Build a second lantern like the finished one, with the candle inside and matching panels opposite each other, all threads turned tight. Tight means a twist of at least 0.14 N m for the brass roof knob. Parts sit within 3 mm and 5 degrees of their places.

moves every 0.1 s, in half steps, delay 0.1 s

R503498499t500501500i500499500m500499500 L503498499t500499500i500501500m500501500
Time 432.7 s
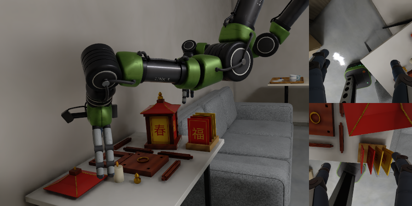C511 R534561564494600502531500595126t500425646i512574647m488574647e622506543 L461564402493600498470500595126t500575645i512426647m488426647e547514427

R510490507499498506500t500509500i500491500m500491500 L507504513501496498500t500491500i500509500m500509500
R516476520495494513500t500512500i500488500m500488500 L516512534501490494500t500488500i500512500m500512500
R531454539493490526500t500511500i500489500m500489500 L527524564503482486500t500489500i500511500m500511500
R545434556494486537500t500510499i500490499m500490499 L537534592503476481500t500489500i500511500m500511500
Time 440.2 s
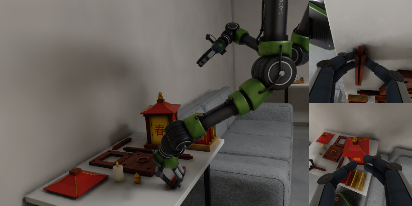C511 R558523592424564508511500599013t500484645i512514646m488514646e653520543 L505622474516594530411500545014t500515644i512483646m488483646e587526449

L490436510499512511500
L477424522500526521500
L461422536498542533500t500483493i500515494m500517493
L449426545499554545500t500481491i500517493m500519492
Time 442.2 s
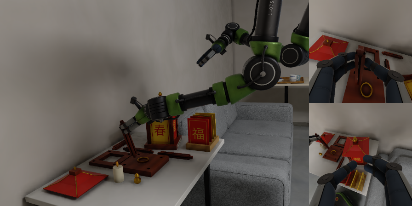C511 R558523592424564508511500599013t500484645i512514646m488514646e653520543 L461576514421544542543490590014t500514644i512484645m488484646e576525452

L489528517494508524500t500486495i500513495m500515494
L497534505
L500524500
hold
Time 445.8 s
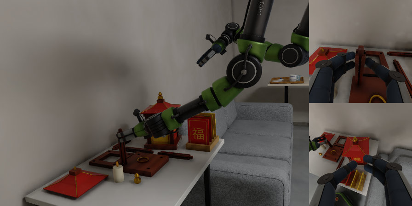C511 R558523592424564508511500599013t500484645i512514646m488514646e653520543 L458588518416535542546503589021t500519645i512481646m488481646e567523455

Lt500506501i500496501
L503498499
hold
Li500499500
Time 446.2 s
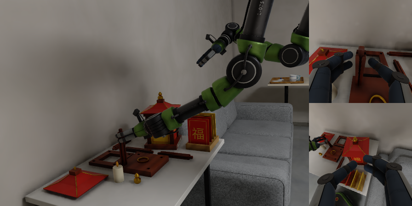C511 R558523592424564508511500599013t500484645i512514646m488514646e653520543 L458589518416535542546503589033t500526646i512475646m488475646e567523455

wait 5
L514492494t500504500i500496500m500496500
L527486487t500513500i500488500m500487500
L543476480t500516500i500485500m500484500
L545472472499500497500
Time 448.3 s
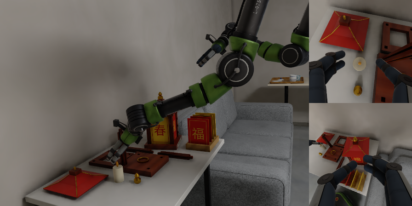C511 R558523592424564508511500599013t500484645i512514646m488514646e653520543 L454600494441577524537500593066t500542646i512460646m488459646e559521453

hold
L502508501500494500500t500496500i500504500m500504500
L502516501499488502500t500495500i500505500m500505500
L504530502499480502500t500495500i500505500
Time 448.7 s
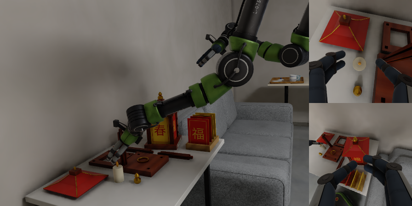C511 R557523592424564508511500599013t500484645i512514646m488514646e653520543 L454601494440577522534500594061t500539646i512462646m488462646e559521453

L504538502499476502500t500495500i500504500m500505500
L504544502500476500500t500493499i500505500m500505500
L503546499502482501500t500498500i500502500m500503500
L503544499t500492498i500507499m500506499
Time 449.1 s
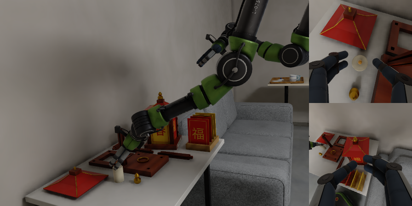C511 R558523592424564508511500599013t500484645i512514646m488514646e653520543 L454608495437577514522500598049t500533645i512467647m488467646e558521455

L503540499t500501500i500499500m500500501
L503532499i500499500
L503526499t500504501m500498501
L503518499m500499500
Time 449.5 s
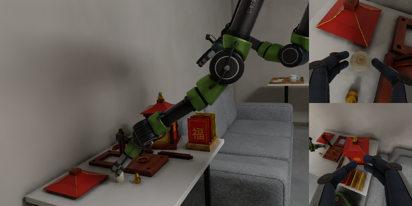C511 R557523592424564508511500599013t500484645i512514646m488514646e653520543 L454615495437576513520500598049t500534645i512467646m488467647e552519456

L503512499
hold
hold
hold
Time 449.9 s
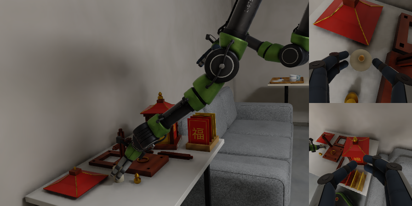C511 R558523592424564508511500599013t500484645i512514646m488514646e653520543 L454617495437576513520500598050t500534645i512467646m488466647e550517456

hold
L503498499
Lt500496500i500504500m500505500
Lt500495500i500505500
Lt500495500m500505500
Lt500495500i500505500m500506500
Lt500495500i500505500m500506500
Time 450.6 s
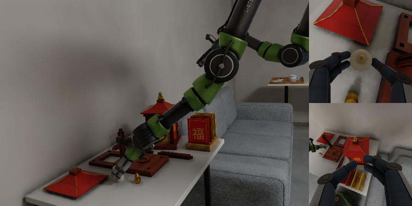C511 R558523592424564508511500599013t500484645i512514646m488514646e653520543 L454617495437576513520500598040t500529646i512472646m488472647e550517456

Lt500495500m500506500
Lt500499500i500504500m500501500
Li500501500
Lt500494498i500503499m500505498
Lt500489496i500506498m500509497
Lt500485495i500509497m500512496
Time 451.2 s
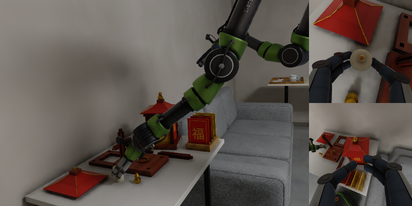C511 R558523592424564508511500599013t500484645i512514646m488514646e653520543 L454617495437576513520500598035t500527645i512475646m488475647e550517456

Lm500512497
Li500509498
Lt500488497
hold
hold
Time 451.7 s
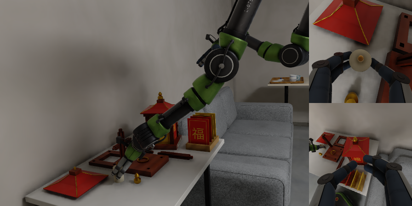C511 R558523592424564508511500599013t500484645i512514646m488514646e653520543 L454617495437576513520500598033t500525645i512476646m488475647e550517456

hold
hold
hold
L504496500
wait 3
L500488500
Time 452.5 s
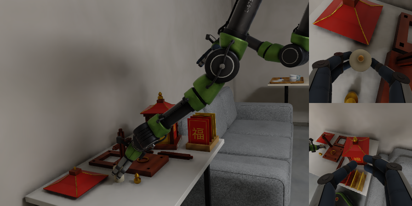C511 R558523592424564508511500599013t500484645i512514646m488514646e653520543 L454617495437576513520500598033t500525645i512476646m488475647e550518456

L502478501
L504466500
L511458506500502500500
L528448520502508501500
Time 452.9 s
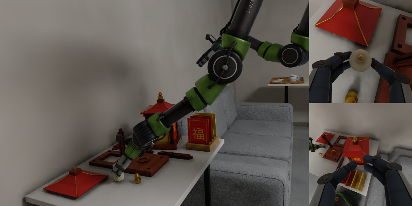C511 R557523592424564508511500599013t500484645i512514646m488514646e653520543 L454613495437577513520500598033t500525645i512476646m488475647e555520455

L549442540504514500500
L574442565504522497500
L592448586502528496500
L590458603499530497500
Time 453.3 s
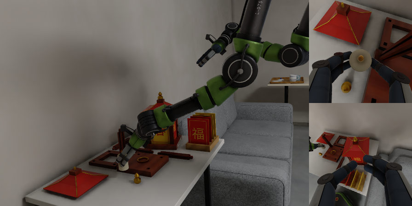C511 R558523592424564508511500599013t500484645i512514646m488514646e653520543 L463604503439577520529498596033t500525645i512476646m488475647e568523454

L580468609497530501500
L559488597498526504500
L544506575498520504500
L524522545
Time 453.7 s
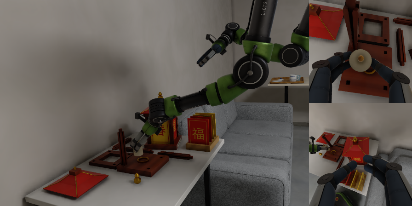C511 R558523592424564508511500599013t500484645i512514646m488514646e653520543 L476600521443577528544500590033t500525645i512476646m488475647e572524456

L512528520501506503500
L504522505
hold
hold
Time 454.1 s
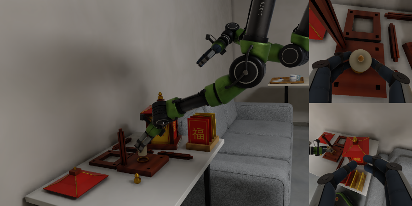C511 R558523592424564508511500599013t500484645i512514646m488514646e653520543 L478604525443576530547500588033t500525645i512476646m488475647e571524457

Li500510497
hold
hold
L501500498498500499500
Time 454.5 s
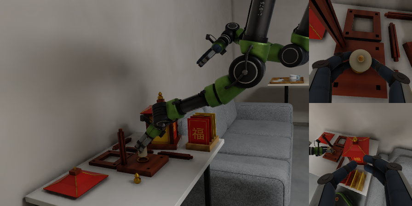C511 R558523592424564508511500599013t500484645i512514646m488514646e653520543 L478604525443576531548500588033t500525645i512476646m488475647e571524457

L501504498
L501508498
L503512499499500497500
L502510501
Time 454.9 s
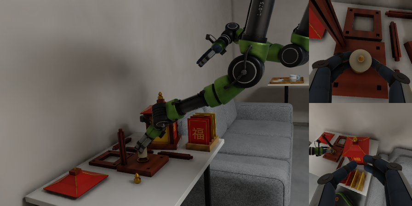C511 R558523592424564508511500599013t500484645i512514646m488514646e653520543 L478606525444577530548500588033t500525645i512476646m488475647e570523457

L500510500499500497500
L500510500498500499500
L500512500
L503512499
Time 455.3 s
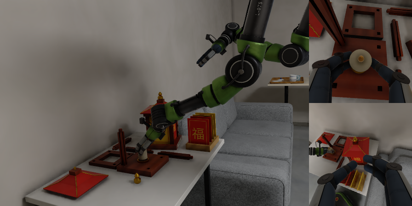C511 R558523592424564508511500599013t500484645i512514646m488514646e653520543 L477608525445578529548501588033t500525645i512476646m488475647e568523458

L503512499
L501512498
L501512498
L503510499
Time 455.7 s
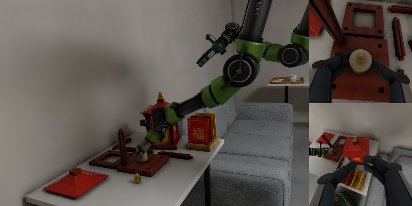C511 R558523592424564508511500599013t500484645i512514646m488514646e653520543 L477610525444578529548501588033t500525645i512476646m488475647e566523459

L503508499
L501496498
L501494498
hold
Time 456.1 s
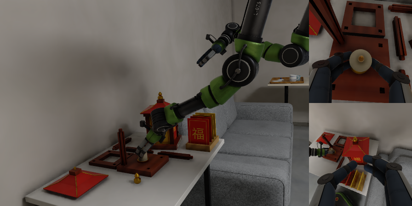C511 R558523592424564508511500599013t500484645i512514646m488514646e653520543 L477611525445578529548501588033t500526645i512476646m488475647e566523459

hold
L503496499
hold
Lt500491498i500507498m500508498
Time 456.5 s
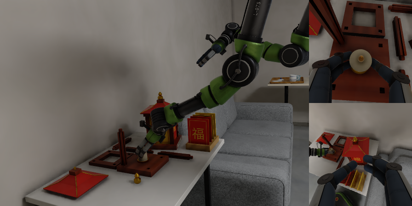C511 R558523592424564508511500599013t500484645i512514646m488514646e653520543 L477611525445578529547501588033t500526645i512476646m488475647e566523459

Lt500498500i500502500m500502500
Lt500501500i500499500m500499500
Lt500502500i500498500m500498500
Lt500503500i500497500m500497500
Lt500504500i500495500m500495500
Lt500509500i500490500m500490500
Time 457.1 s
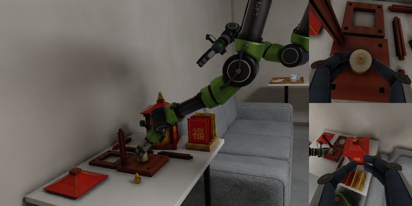C511 R558523592424564508511500599013t500484645i512514646m488514646e653520543 L477610525444578529547501588040t500529645i512473646m488471647e566523459

Lt500508500i500491500
Lt500506500
hold
hold
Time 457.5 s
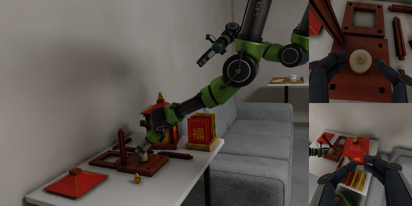C511 R558523592424564508511500599013t500484645i512514646m488514646e653520543 L477611525445578529547501588057t500537645i512464646m488463647e566523459

Li500499500
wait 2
L506486497t500495500i500505500m500505499
L512472495t500488500i500512500m500512499
L516458491t500488500m500512500
L519448490t500498500i500501500m500501500
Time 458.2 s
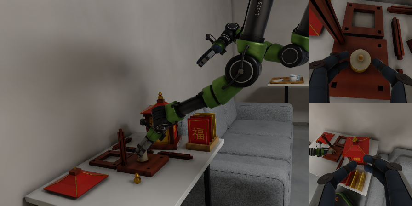C511 R558523592424564508511500599013t500484645i512514646m488514646e653520543 L479607524445578529548501588039t500528646i512472646m488472646e570524457

L520442488t500495498i500504499m500504499
L522442489497502501500t500489497i500509498m500508498
L524452493492512507500t500486496i500512498m500512498
L528462499484524514500t500501501i500501501m500501501
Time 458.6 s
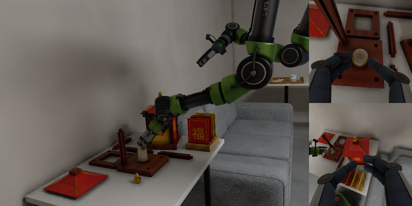C511 R558523592424564508511500599013t500484645i512514646m488514646e653520543 L482598522444578529549503587022t500519643i512480645m488479645e577525454

L531478505474540523500t500502502i500499501m500499501
L533490511467552528500t500507503i500496502m500496502
L533498511463558530500i500498501
L532502513461562531500
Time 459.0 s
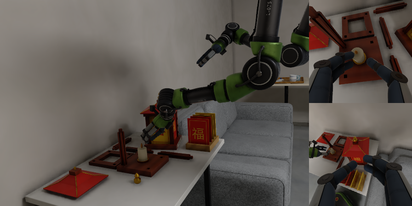C511 R558523592424564508511500599013t500484645i512514646m488514646e653520543 L487595524441575531568525568029t500523645i512478647m488477647e580525453

L532504513461564531500t500501500
L533506515460564528500
L533508515461564527500
L531508514462566525500
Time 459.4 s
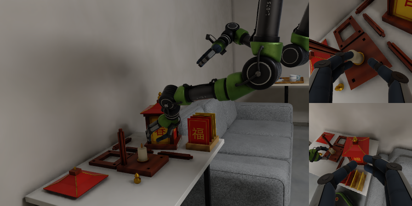C511 R558523592424564508511500599013t500484645i512514646m488514646e653520543 L493596527441572537581551531030t500524645i512477647m488477647e580525453

L531508514462566525500
L532508513461568522500
L534508513462568520500
L532508513460568519500
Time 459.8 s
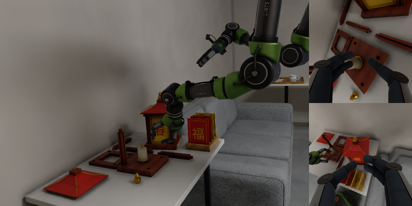C511 R558523592424564508511500599013t500484645i512514646m488514646e653520543 L498598529447573543576564485030t500524645i512477647m488477647e579525455

L531508514461566518500
L531508514459566517500
L533506515460568515500
L534506513459568512500
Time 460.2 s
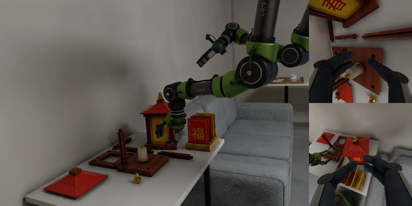C511 R558523592424564508511500599013t500484645i512514646m488514646e653520543 L503600532457579544554562443030t500524645i512477647m488477647e578525458

L535506512458568511500
L534504513458568511500
L536504513457568509500
L536504513457566509500
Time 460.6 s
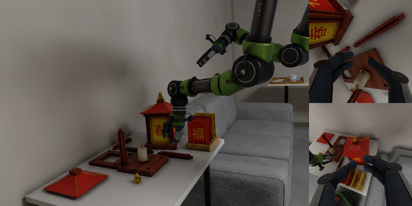C511 R558523592424564508511500599013t500484645i512514646m488514646e653520543 L509601534469587539521546414030t500524645i512477647m488477647e576524462

L536504513456566506500
L539506512454566505500
L538506514454564505500
L537508511456562506500
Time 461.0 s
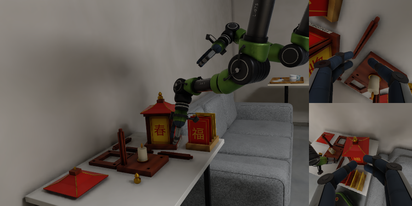C511 R558523592424564508511500599013t500484645i512514646m488514646e653520543 L516603536478594525483521404030t500524645i512477647m488477647e575523469

L533512511460556503500
L528518506467546503500
L518526505478530502500
L512532499
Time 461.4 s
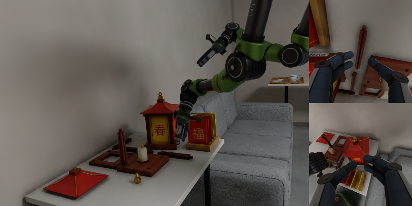C511 R558523592424564508511500599013t500484645i512514646m488514646e653520543 L521606538482598510455501410030t500524645i512477647m488477647e575521474

L503524499
hold
L501502498
hold
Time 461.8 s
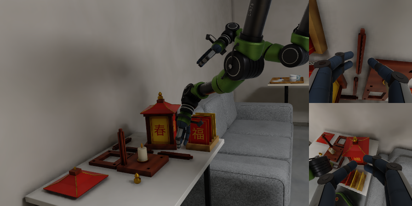C511 R558523592424564508511500599013t500484645i512514646m488514646e653520543 L521609538482598509454500411030t500524645i512477647m488477647e574520476

hold
L501508498t500498499i500502499m500503499
L501520498t500494498i500506498m500506498
L501532498t500498499i500503499m500503499
L501540498500498500500t500495499i500505499m500505499
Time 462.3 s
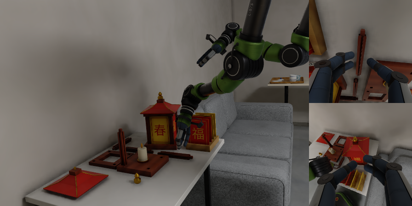C511 R558523592424564508511500599013t500484645i512514646m488514646e653520543 L521612538482598509454500411023t500521644i512481646m488481646e573520478

L501544498t500502501i500498501m500498501
L502542496i500497501
L501536498
L501530498
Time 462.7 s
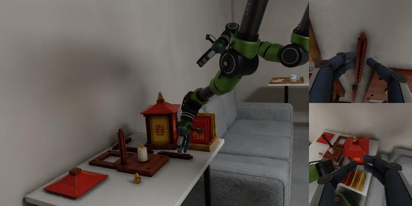C511 R558523592424564508511500599013t500484645i512514646m488514646e653520543 L521619538481598509455500411026t500522645i512479646m488479646e571518482

L501520498
L502514496
hold
hold
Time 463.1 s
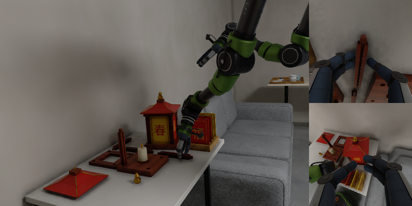C511 R558523592424564508511500599013t500484645i512514646m488514646e653520543 L521622538481598509454500411026t500522645i512479646m488479647e570516485

hold
L501500498
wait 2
Li500499501
Lt500496501i500504501m500505500
hold
Lt500496500i500505500m500505500
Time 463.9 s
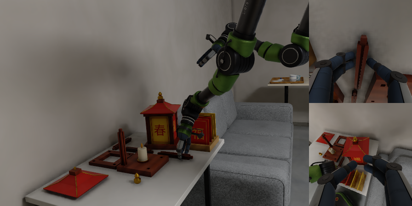C511 R558523592424564508511500599013t500484645i512514646m488514646e653520543 L521622538482598509454500411022t500520646i512480647m488482647e570516486

Lt500494500i500506500m500505500
Lt500494500i500506500m500505500
Lt500500499i500505500m500500499
Lt500490496i500507497m500508497
